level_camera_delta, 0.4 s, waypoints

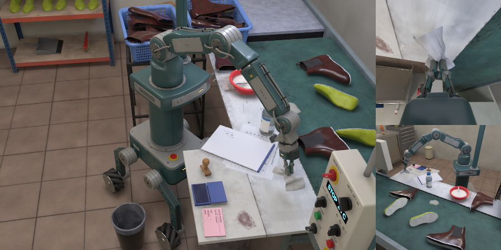R 375 1112 1020, 14 95 -28, 88 1 47, 4. Base. Camera 1894, 0 66 76, 100 0 0

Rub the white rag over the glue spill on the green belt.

R527486547500500500496 B500499500
